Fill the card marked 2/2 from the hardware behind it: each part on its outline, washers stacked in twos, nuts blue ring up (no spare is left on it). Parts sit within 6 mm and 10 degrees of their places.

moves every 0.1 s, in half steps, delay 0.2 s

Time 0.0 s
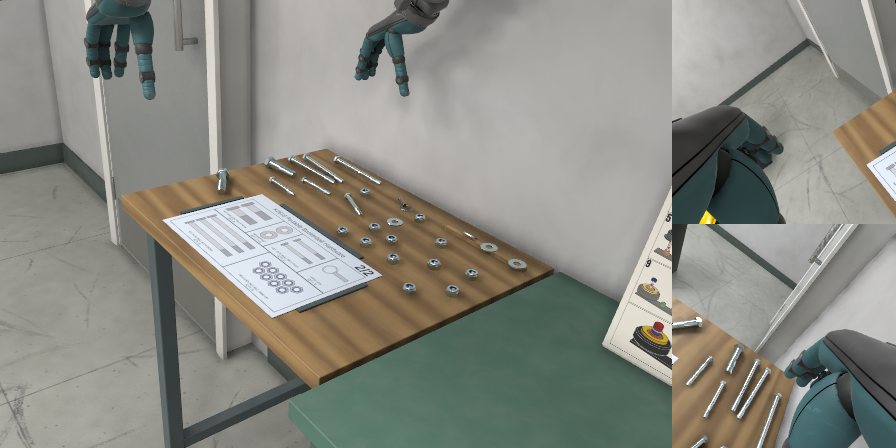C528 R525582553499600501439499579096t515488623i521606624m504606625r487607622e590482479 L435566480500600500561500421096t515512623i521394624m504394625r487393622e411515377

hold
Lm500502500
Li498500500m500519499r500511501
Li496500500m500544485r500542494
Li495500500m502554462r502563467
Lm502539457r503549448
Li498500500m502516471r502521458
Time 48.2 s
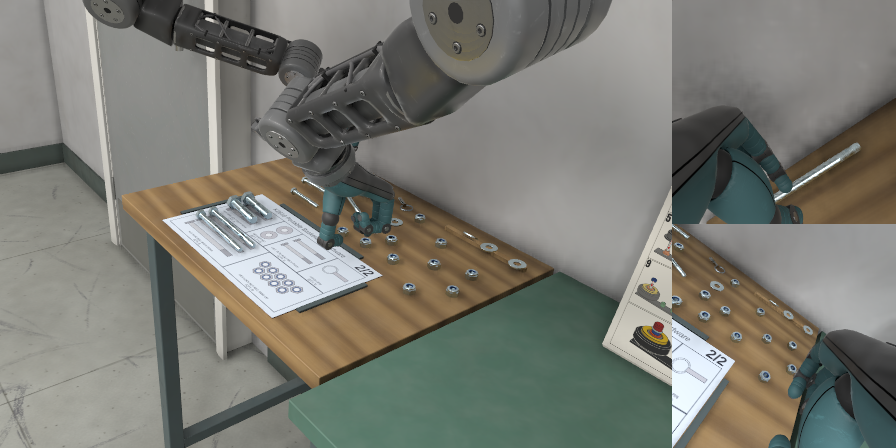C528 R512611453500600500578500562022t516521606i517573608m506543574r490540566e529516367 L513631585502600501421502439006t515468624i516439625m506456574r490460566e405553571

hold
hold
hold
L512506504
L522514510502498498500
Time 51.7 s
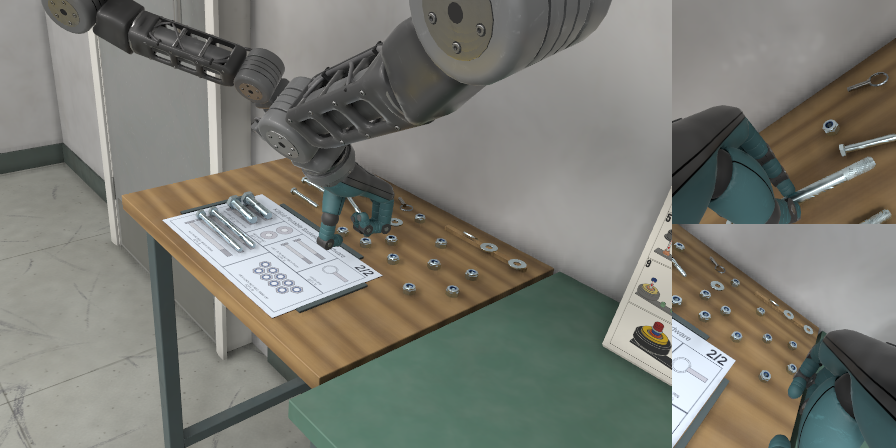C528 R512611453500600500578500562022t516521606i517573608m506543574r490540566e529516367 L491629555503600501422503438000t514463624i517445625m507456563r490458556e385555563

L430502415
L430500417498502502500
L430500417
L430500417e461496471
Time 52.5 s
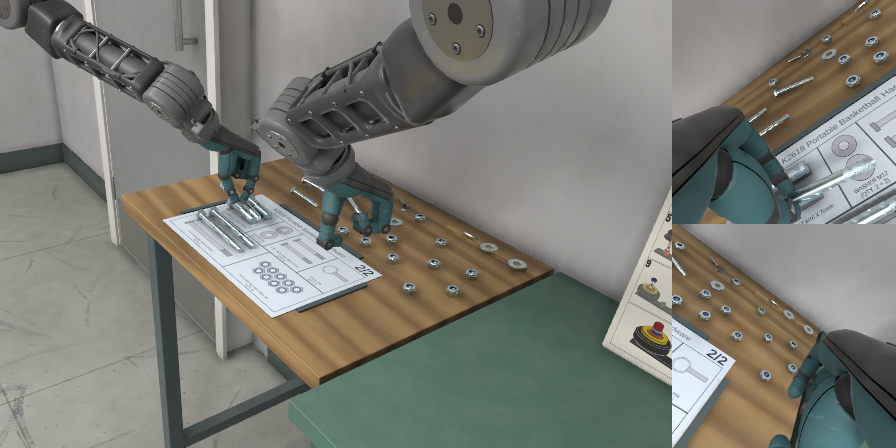C528 R512611453500600500578500562022t516521606i517573608m506543574r490540566e529516367 L461629519501600501421501438000t515463624i517445625m507455563r490457556e366554551

L473526468
L490518486
hold
hold
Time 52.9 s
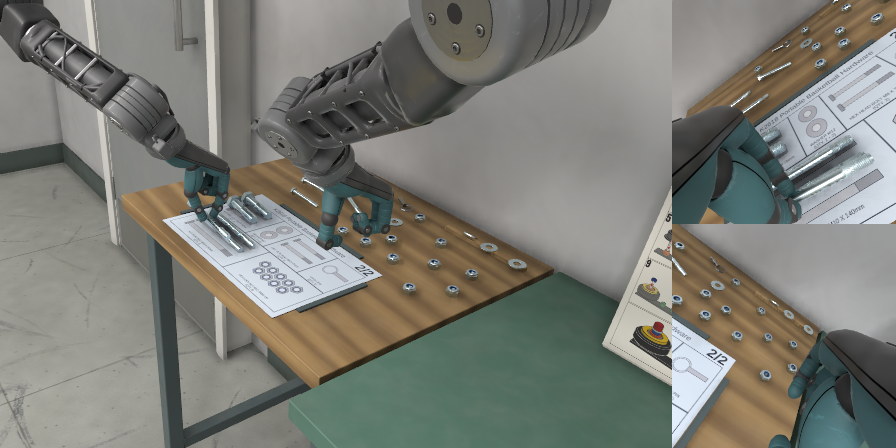C528 R512611453500600500578500562022t516521606i517573608m506543574r490540566e529516367 L452633508500600500421500438000t515464624i517445625m507455562r490457556e363554546

L500500502
hold
hold
L502512502500498500500
L502524502500496500500
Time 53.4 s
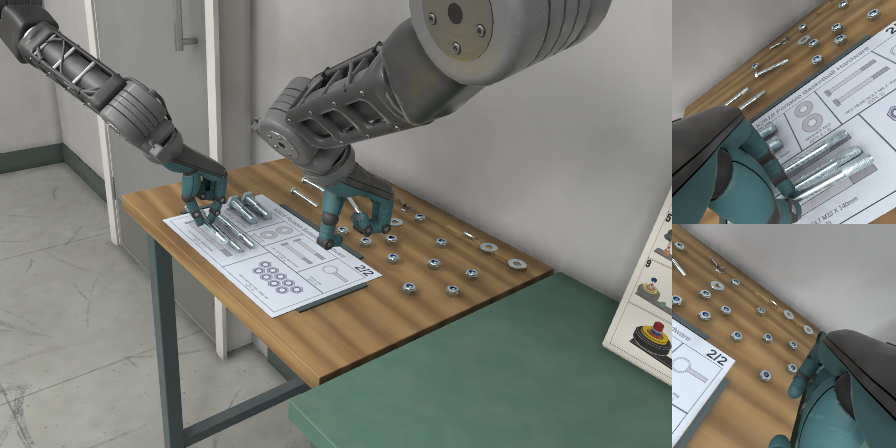C528 R512611453500600500578500562022t516521606i517573608m506543574r490540566e529516367 L452633508500600500421500438000t515463624i517445625m507455562r490457556e363554546

L502526500
L500520500
L498512500
hold
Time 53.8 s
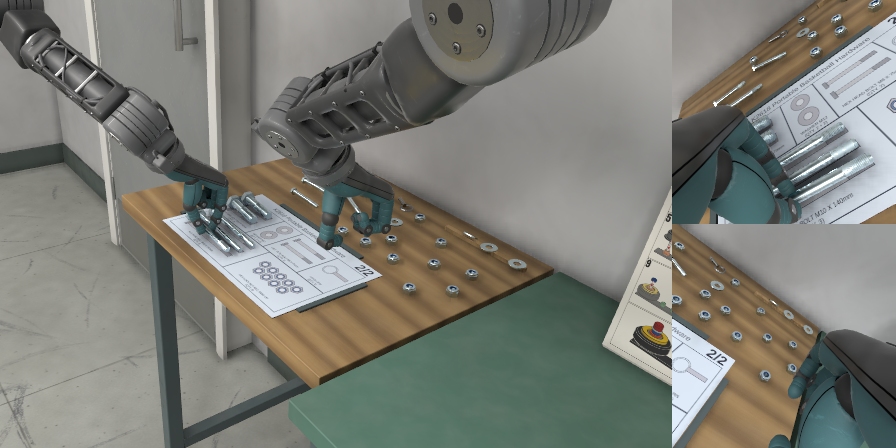C528 R512611453500600500578500562022t516521606i517573608m506543574r490540566e529516367 L452638509500600500422500437000t515463624i517445625m507455562r490457556e365555544

hold
hold
L500498500t502492498i501508498
Lt500497499i500503499
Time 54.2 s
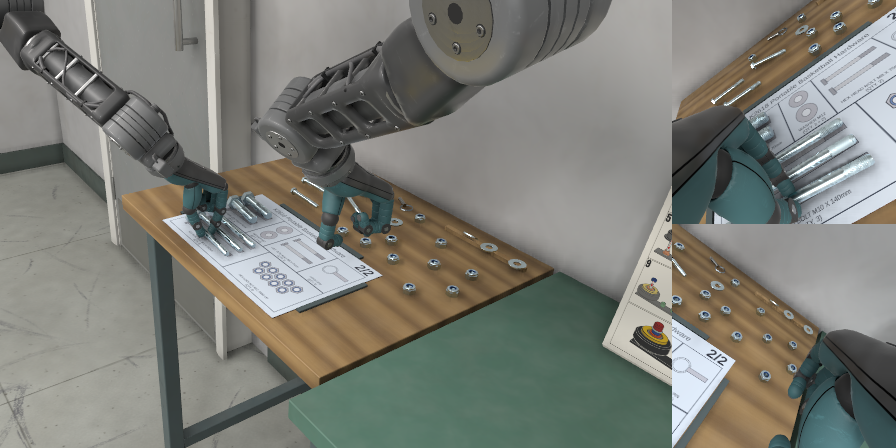C528 R512611453500600500578500562022t516521606i517573608m506543574r490540566e529516367 L452638508500600500422500437000t515463624i517445625m507455562r490457556e365555544

L498496500t500501500i500499500
R502502502 L498494498t500503500i500497500
R506508512500494500500 L498482498t500503500i500497500
R514516526500488500500 L498468500t500502500i500497500m500500501
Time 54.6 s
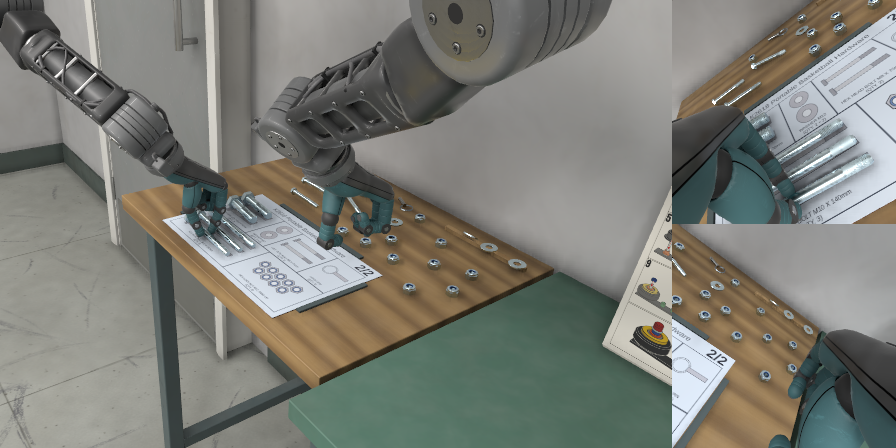C528 R512611453500600500578500562022t516521606i517573608m506543574r490540566e529517367 L452638508500600500422500437001t515465624i517443626m507455562r490457556e364555544

R523526544500480500500 L496450510500508502500t500501500i499498500m500500502r500502505e489482530
R531536559500474500500 L490438522498518504500i499498500m500502507r500503506e485470554
R537544571500470500500 L481442544498526504500m500502508r500502506e479452576
R539546573500468500500 L471454561498530504500m499500505r500500505e478434592
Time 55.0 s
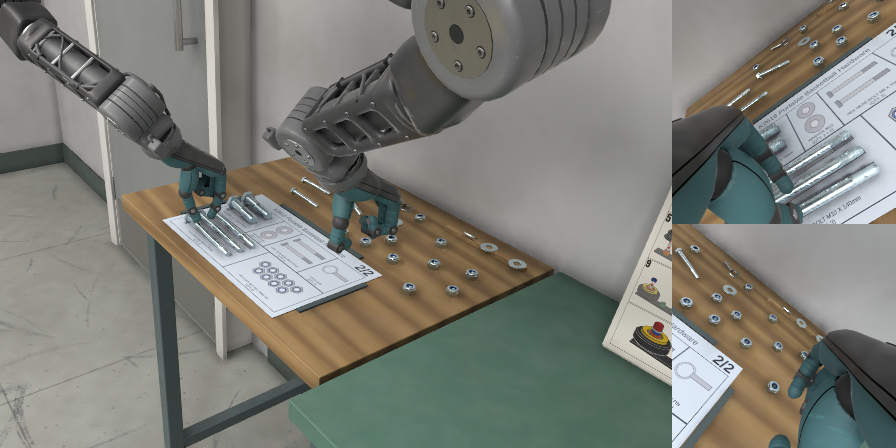C528 R517617462500600500569500572022t516521606i517573608m506543574r490540566e531521371 L451628510499600499419499442004t515467624i516440626m507456565r490459560e362551550

R539546573500466500500 L467462569498532504500m499499504r500500504
R541546573500466500500 L467468571498534504500m500500502
R539544571500468500500 L465470571498534506500m500501503
R537542567500470500500e527520564 L465472571498532506500m500500502
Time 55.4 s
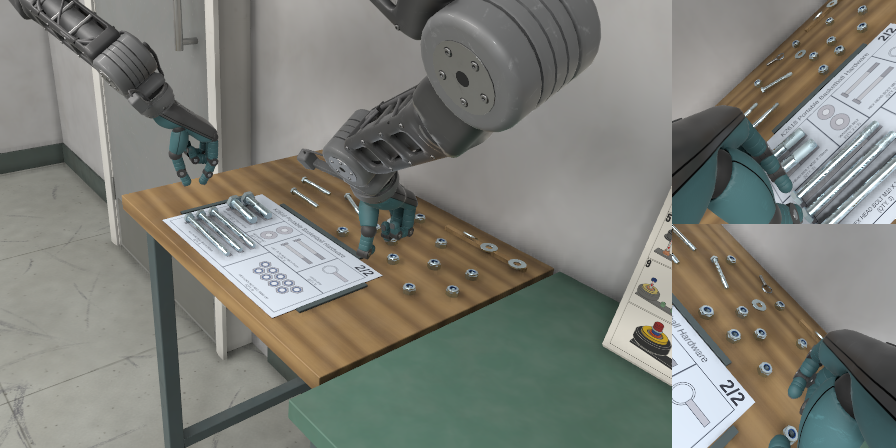C528 R527628480500600500546500589022t516521606i517573608m506543574r490540566e535529382 L443618526495600499406495466004t515467624i516439626m506456572r490460566e358534570

R531534553500476500500 L465472569498532504500
R523522538500482500500 L467474565498530504500
R508512518 L473480551498522504500
L483488534498516502500
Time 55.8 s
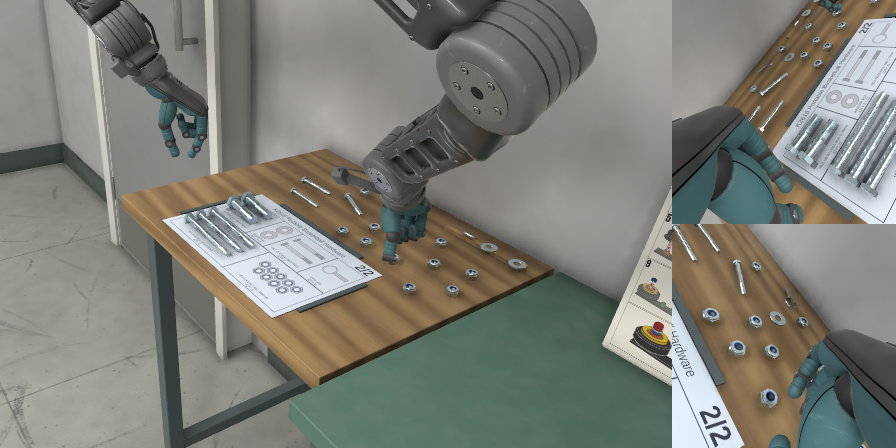C528 R532634490500600500532500595022t516521606i517573608m506543574r490540566e540533394 L436613539491600499401491486004t515467624i516439626m506456574r490460566e357512585

R500500498502500500500 L492494516
hold
R502500498500500500500
hold
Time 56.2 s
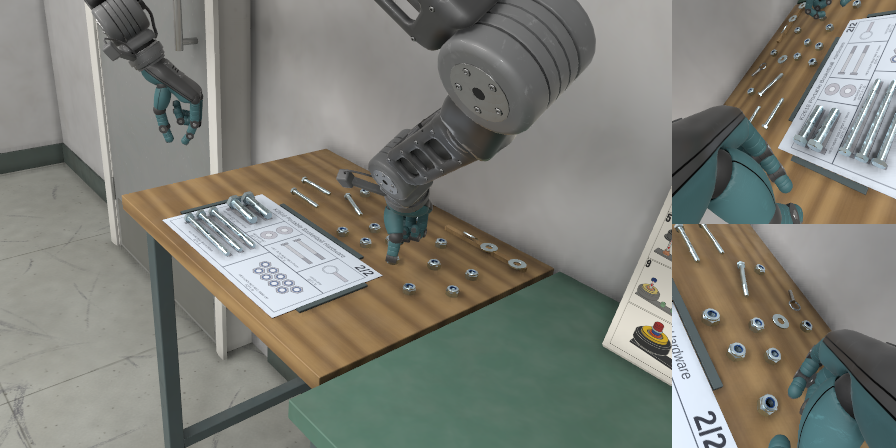C528 R533635491500600500531500595022t516521606i517573608m506543574r490540566e540533395 L434611544490600499401490493004t515467624i516439626m506456574r490460566e358504588

R500500500
hold
R498502504
R498504508
R498506510500502500500
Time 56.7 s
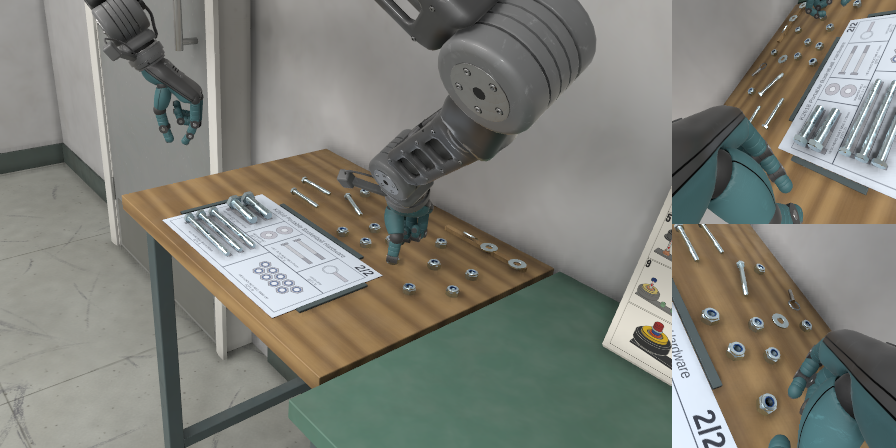C528 R533635491500600500531500595022t516521606i517573608m506543574r490540566e540533395 L434611544490600499401490493004t515467624i516439626m506456574r490460566e358504588

R498506512
R500506510
R500504510500502500500
R498506510
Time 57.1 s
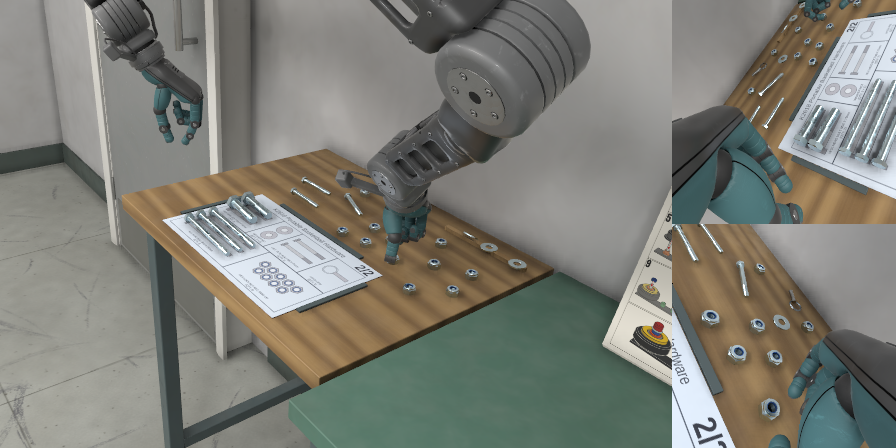C528 R532636493500600500532500595022t516521606i517573608m506543574r490540566e539535397 L434611544490600499401490493004t515467624i516439626m506456574r490460566e358504588

R498508508
R500508508500502500500
R500508506
R498510506
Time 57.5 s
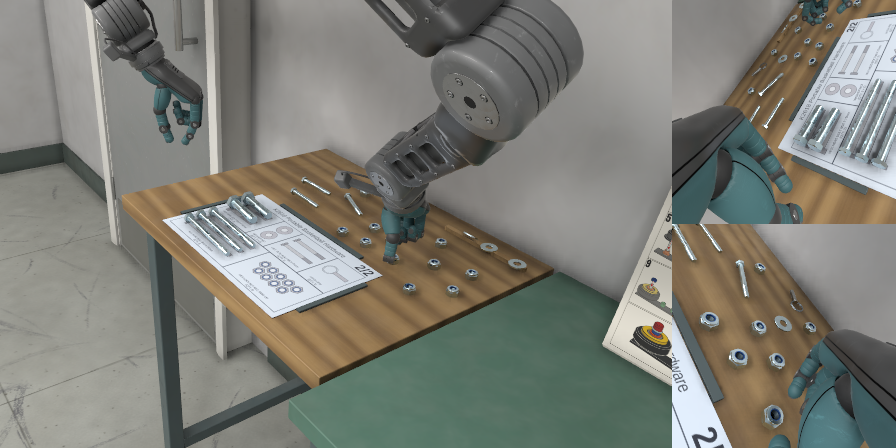C528 R532637495500600500533500595022t516521606i517573608m506543574r490540566e539537399 L434611544490600499401490493004t515467624i516439626m506456574r490460566e358504588

R500510504500502500500
R500510502
R500510500
R500512500
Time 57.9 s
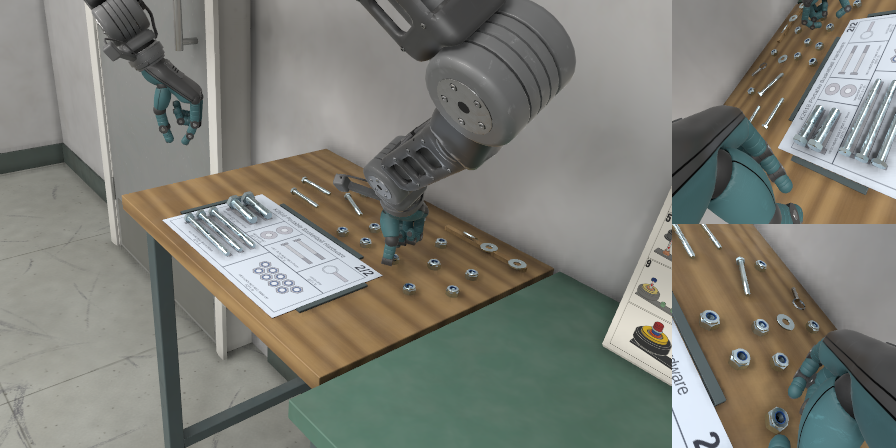C528 R532640496500600500534500594022t516521606i517573608m506543574r490540566e538538400 L434611544490600499401490493004t515467624i516439626m506456574r490460566e358504588

R500512502
R500512500
R500510500
R500510500
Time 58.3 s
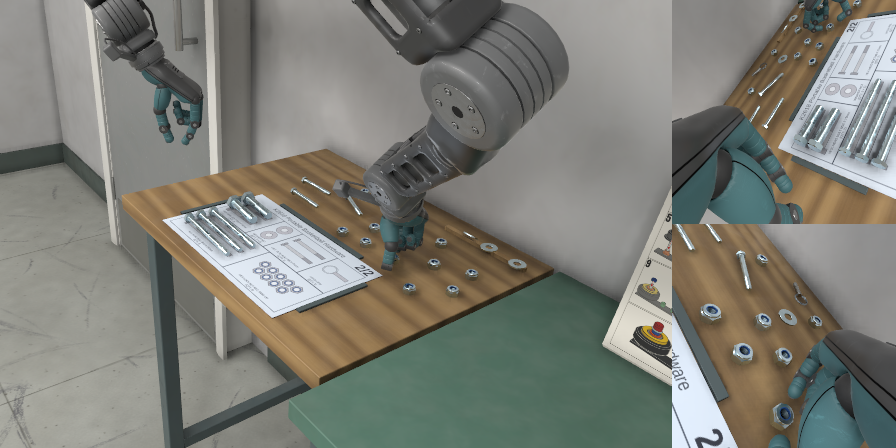C528 R532642496500600500534500594022t516521606i517573608m506543574r490540566e537540401 L434611544490600499401490493004t515467624i516439626m506456574r490460566e358504588

R500510500
hold
R500504498
R500500498
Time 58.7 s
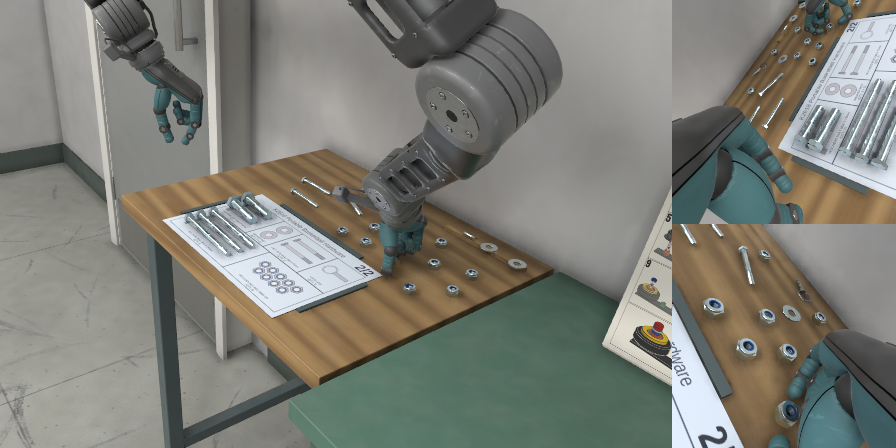C528 R532644496500600500534500594022t516521606i517572607m506543574r490540566e536541401 L434611544490600499401490493004t515467624i516439626m506456574r490460566e358504588

hold
Ri499501501
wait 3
Rt501505500i501496500
Ri501495500
hold
Rt500502500i500496500
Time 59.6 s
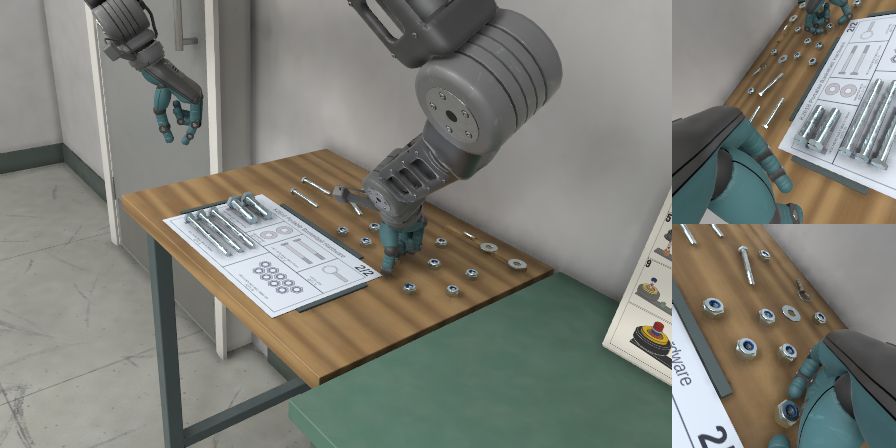C528 R532644496500600500534500594017t517524606i517570607m506543574r490540566e536540401 L434611544490600499401490493004t515467624i516439626m506456574r490460566e358504588

Ri500496501
Rt500502500i500496501
Rt500503500i500495500
Rt501504500i501495500
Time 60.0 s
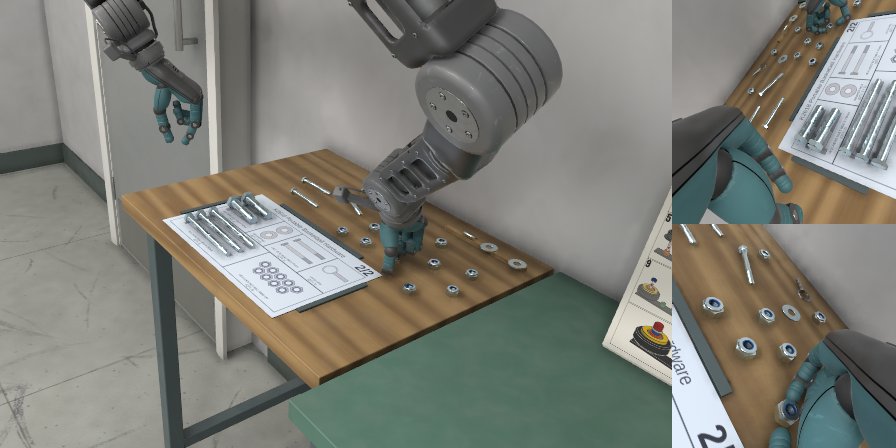C528 R532644496500600500534500594013t517526606i517566608m506543574r490540566e536540401 L434611544490600499401490493004t515467624i516439626m506456574r490460566e358504588

Ri501495500
Rt500503500i500495500
Rt500500499i500499499r500500499
Rt500502498i500497498m500500498r500500498
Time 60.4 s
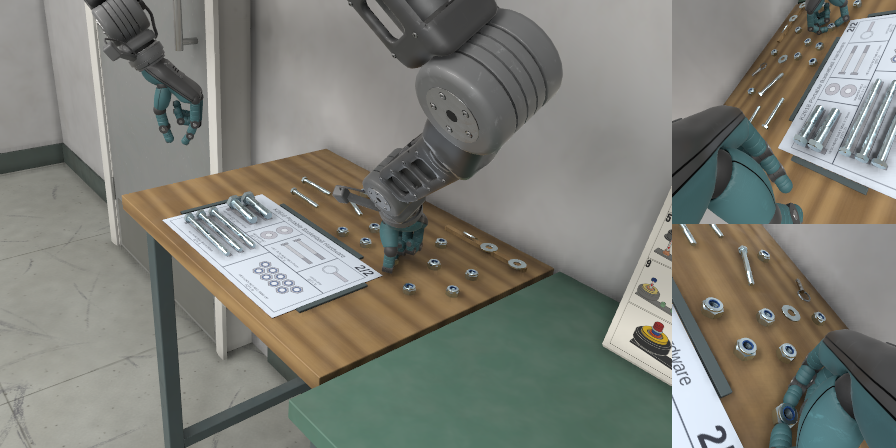C528 R532644496500600500534500594007t518530607i518561608m506543574r490540566e536540401 L434611544490600499401490493004t515467624i516439626m506456574r490460566e358504588

Rt500505497i501495497m500500497r500500497
Rm500500497r500500497
R498494500t500506498i501493497m500500497r500500497
R500482500t500505498m500500497r500500497
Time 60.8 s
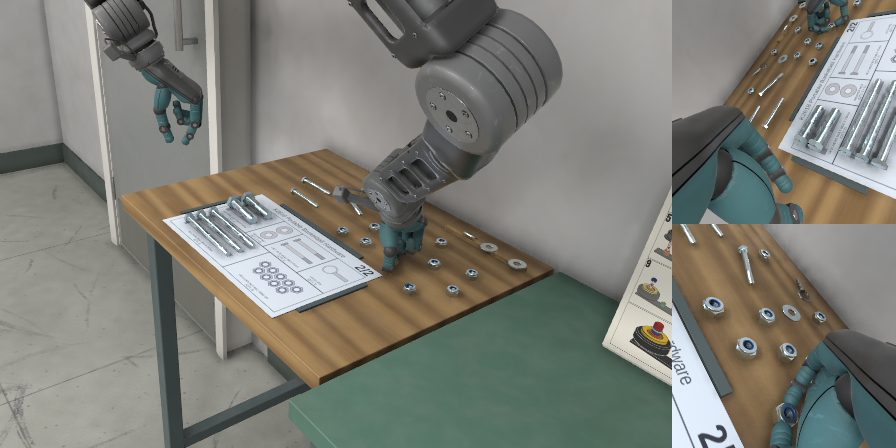C528 R532644496500600500534500594006t518531606i518561607m506543572r490540563e536540401 L434611544490600499401490493004t515467624i516439626m506456574r490460566e358504588

R490468500m500500497r500500497
R470458497500502500500m500500497r500501497
R442464493
R418482488m500500497r500501497
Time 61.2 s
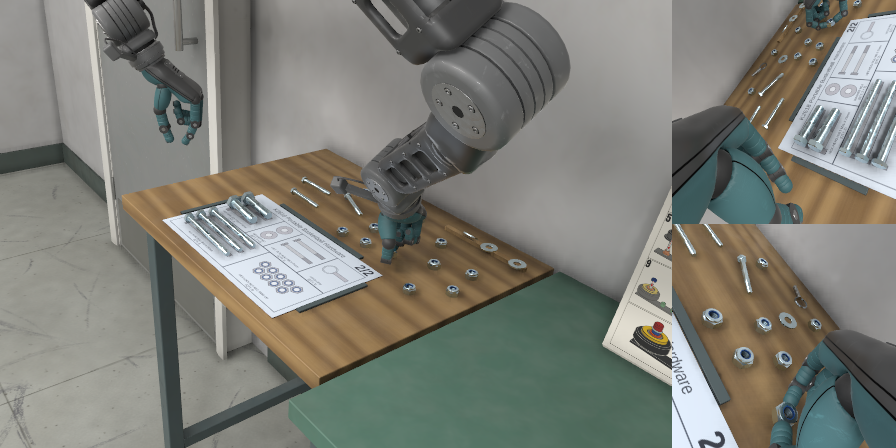C528 R529638496500600500535500594006t518531606i518561608m506543568r490541559e537538399 L434611544490600499401490493004t515467624i516439626m506456574r490460566e358504588

R402496486500502500500e470524489
R398500488m500500497r500501498e468530495
R398500488500502500500e464532495
R400500486e460532497
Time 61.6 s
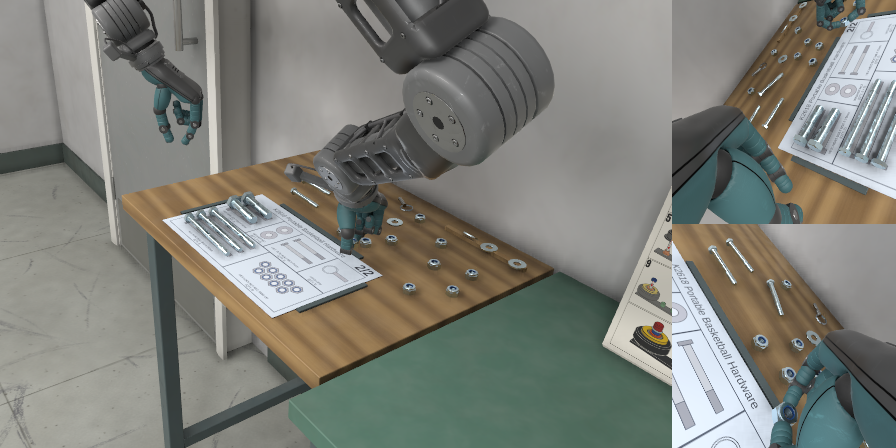C528 R510635493500600500536500593006t518531606i518561608m506544564r490542556e531543395 L434611544490600499401490493004t515467624i516439626m506456574r490460566e358504588

R400500486500502500500m500502499r500501500e460532499
R404502486e458532501
R420504489e462528503
R444512493e470520505
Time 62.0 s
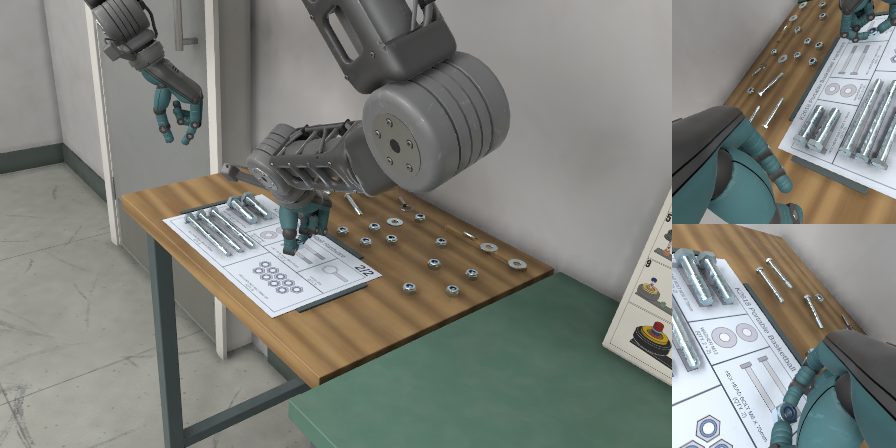C528 R486636489500600500537500593007t518531606i518561608m506545563r490543556e523550395 L434611544490600499401490493004t515467624i516439626m506456574r490460566e358504588

R470514497
R490508498
hold
hold
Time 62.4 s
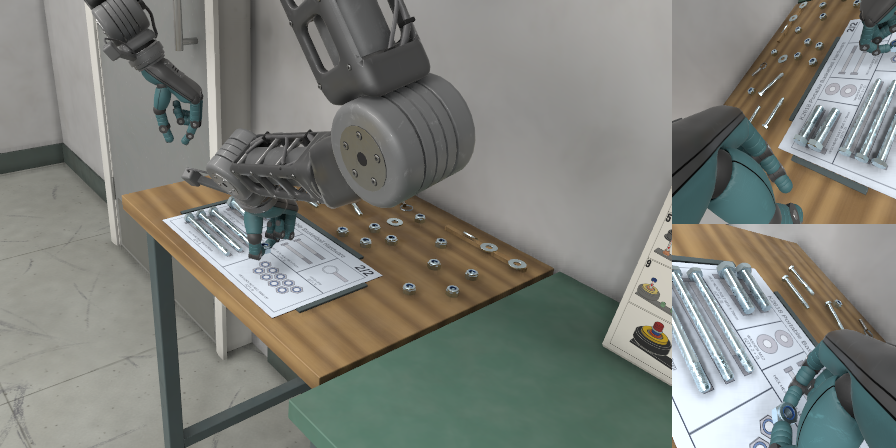C528 R480638489500600500537500593007t518531606i518561608m506545563r490543556e518553396 L434611544490600499401490493004t515467624i516439626m506456574r490460566e358504588

R500500500
R500506500
R502518502
R504524502
R502524502
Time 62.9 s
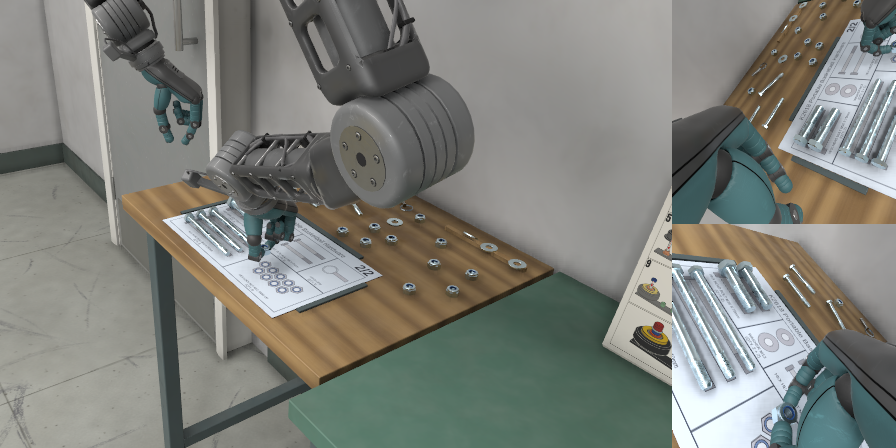C528 R480639488500600500537500593007t518531606i518561608m506545563r490543556e518553396 L434611544490600499401490493004t515467624i516439626m506456574r490460566e358504588

R500518500
hold
hold
hold
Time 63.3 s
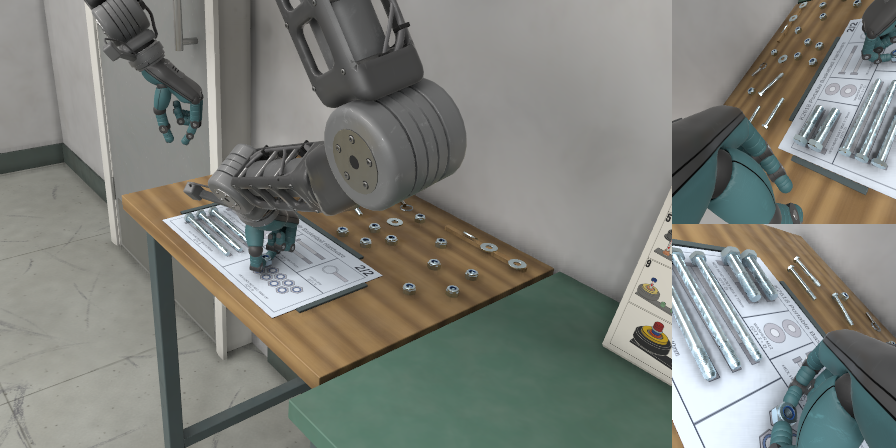C528 R480643489500600500537500593007t518531606i518561608m506545563r490543556e516554397 L434611544490600499401490493004t515467624i516439626m506456574r490460566e358504588

Rt500502499i501496498
R500498500t501500500i500499500
R500496500t500498500i500502500
R500494500t499495500i499504500
R502482500t499493500i499508499m500499503r500499502
R508468498500502500500t499495500m500499506r500498506
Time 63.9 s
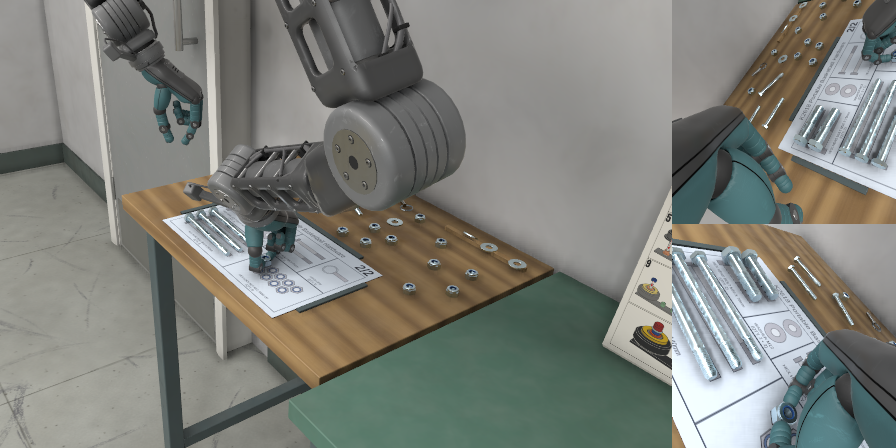C528 R480643489500600500537500593009t518530607i518563608m506545563r490543556e517554397 L434611544490600499401490493004t515467624i516439626m506456574r490460566e358504588

R536466487500506500500t500498500i500503500m500500506r500497507
R566472477500508500500m500500506r500499506e537462469
R587486466500508500500t500501500m500499505r500500504e541454467
R595496464500510500500m500499504e535454465
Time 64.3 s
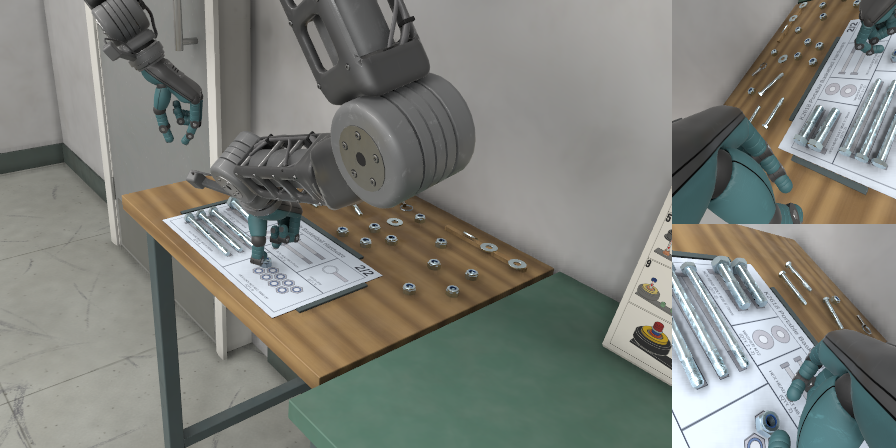C528 R485637487500600500540500592018t517524607i517569608m506545569r490540563e521549392 L433611544490600499401490493004t515467624i516439626m506456574r490460566e358504588

R595500464500510500500e529454465
R597500464500510500500e527454469
R599500464500512500500m500500501e523454472
R599500464500512500500e520458474
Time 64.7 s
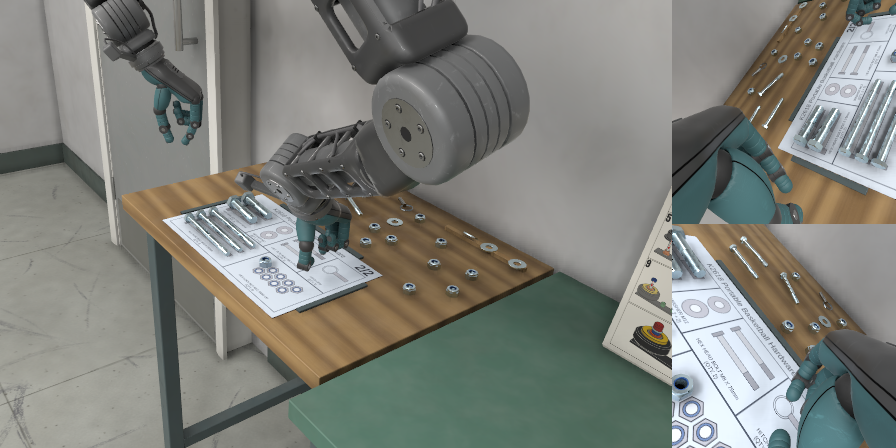C528 R506635479500600500546500589016t517525607i517569608m506544574r490541565e528539385 L434611544490600499401490493004t515467624i516439626m506456574r490460566e358504588

R595500464500510500500e518460478
R589500466500508500500e516466482
R574500475500508500500e512474488
R552502481500506500500e508482492
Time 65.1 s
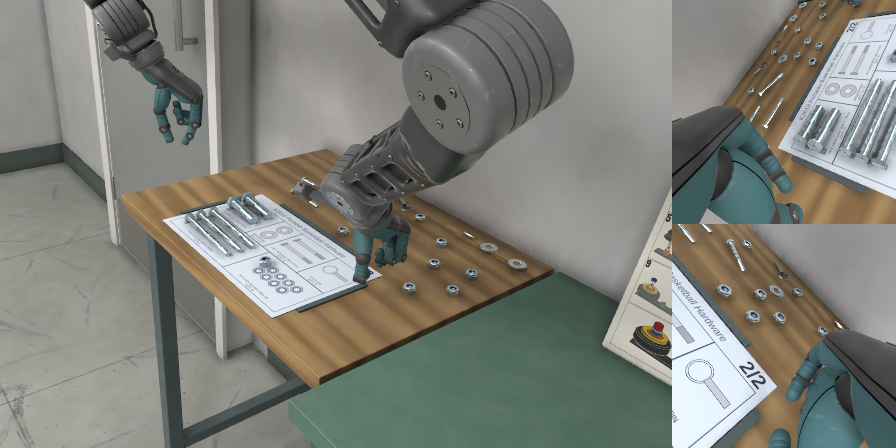C528 R527635472500600500553500585016t517525607i517569608m506544574r490541565e532530380 L434611544490600499401490493004t515467624i516439626m506456574r490460566e358504588

R526500490
hold
hold
hold
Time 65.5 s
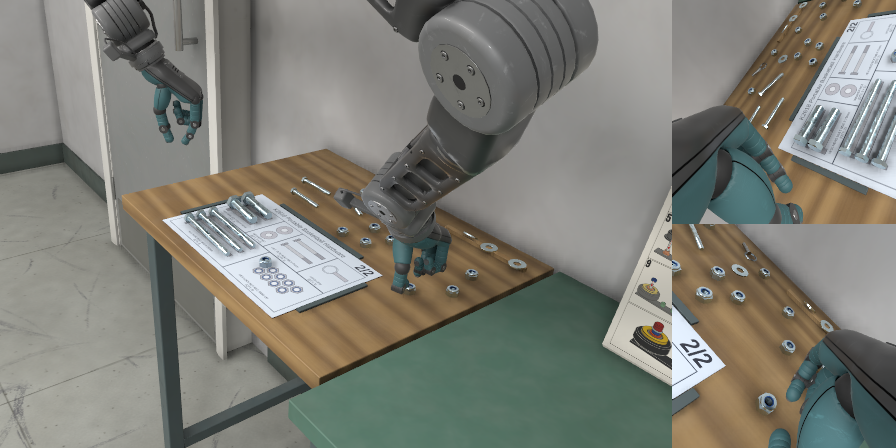C528 R537635468500600500556500583016t517525607i517569608m506544574r490541565e533528379 L434611544490600499401490493004t515467624i516439626m506456574r490460566e358504588

hold
R500508512500498500500
R502516524500494500500
R505526528500490500500
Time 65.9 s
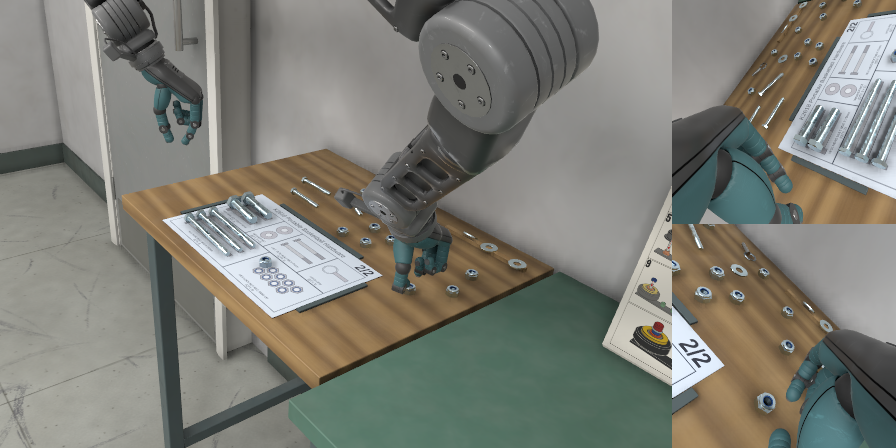C528 R537635468500600500556500583016t517525607i517569608m506544574r490541565e533529380 L434611544490600499401490493004t515467624i516439626m506456574r490460566e358504588

R504534524500490500500
R502532514
R500524506
R500514500
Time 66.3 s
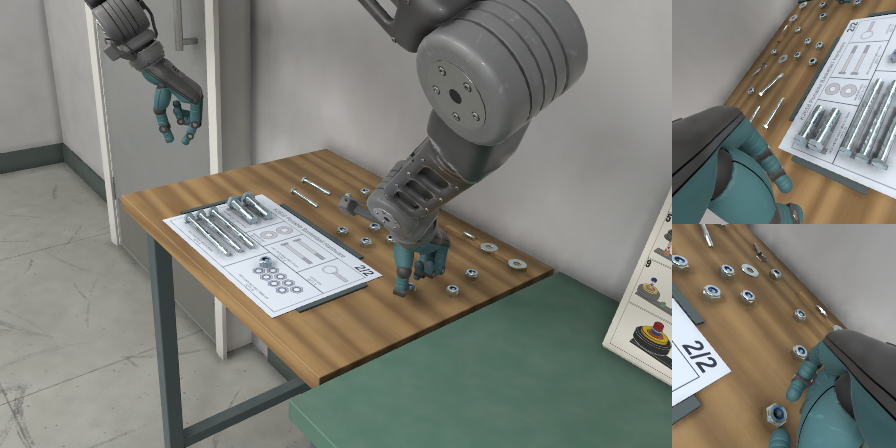C528 R537642474500600500550500586016t517525607i517569608m506544574r490541565e533534385 L434611544490600499401490493004t515467624i516439626m506456574r490460566e358504588

hold
hold
Rt500505500i500495500
hold
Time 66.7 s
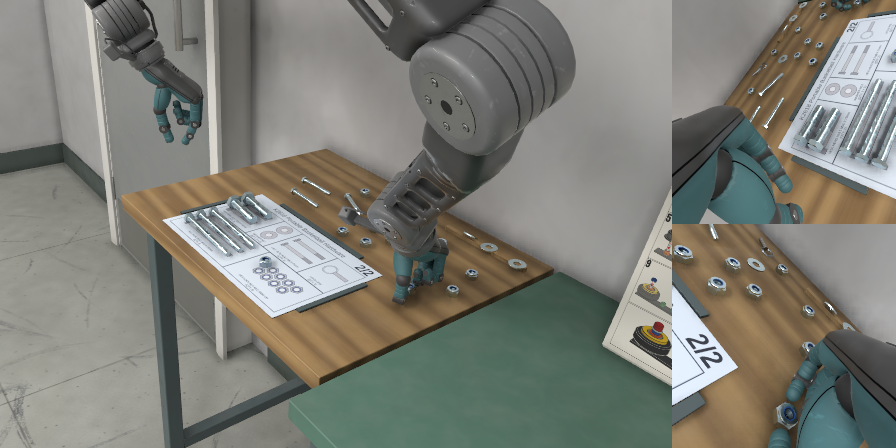C528 R537644474500600500550500587016t517525607i517569607m506544574r490541565e533535385 L434611544490600499401490493004t515467624i516439626m506456574r490460566e358504588

hold
Rt500502500i500495501
hold
Rt500502500i500495500
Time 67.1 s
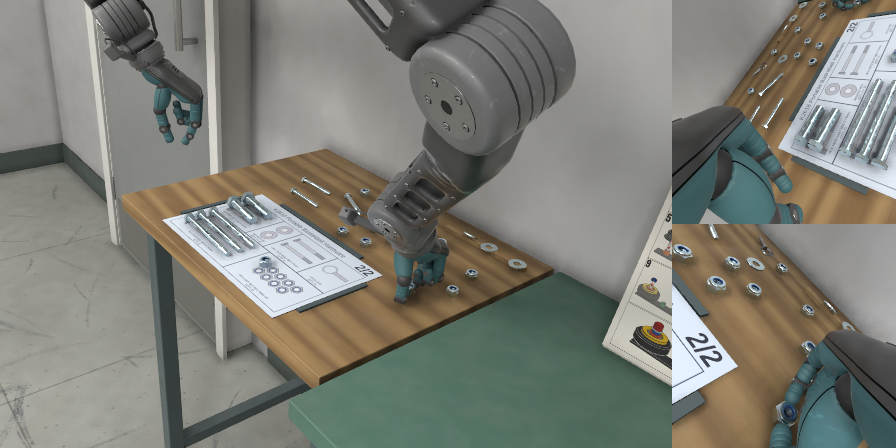C528 R538644474500600500550500586008t517530607i518563608m506543574r490541565e533535385 L434611544490600499401490493004t515467624i516439626m506456574r490460566e358504588

Rt500500499i500499499
Rt501502498i501498498m500500498r500500499
Rt501505497i501495497m500500497r500500497
Rm500500497
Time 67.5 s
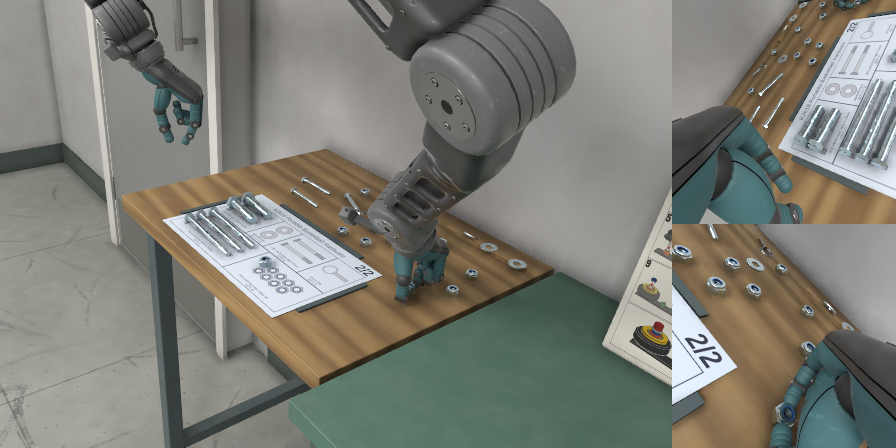C528 R538644474500600500550500586007t517530606i518561607m506544574r490541565e533535385 L434611544490600499401490493004t515467624i516439626m506456574r490460566e358504588

R498498500t500505498i501494498m500500497r500500497
R500486500m500500497r500500497
R496472502t500505498m500500497
R476464504500512498500i501493497m500500497r500501497
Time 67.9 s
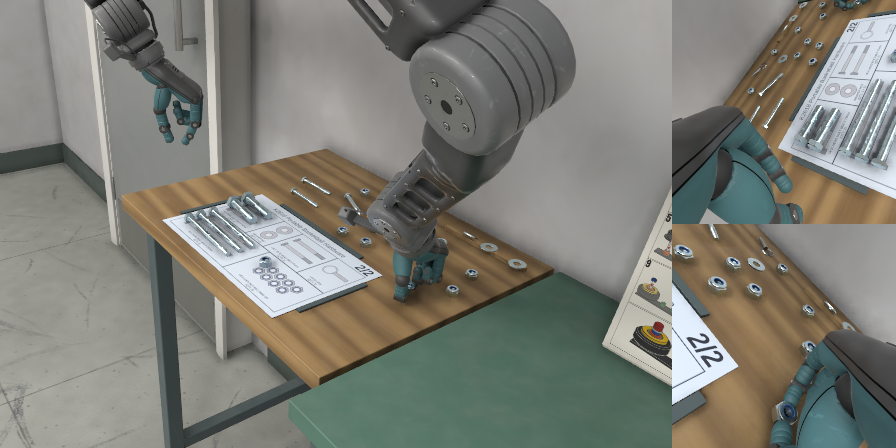C528 R537643474499600500550500586006t518531606i518561608m506544570r490541561e533534385 L434611544490600499401490493004t515467624i516439626m506456574r490460566e358504588

R448464509500524500500
R424478511500532500500m500500497r500501497e476526500
R416492516500536500500e468544513
R412498516500538500500m500500497r500501498e456556519
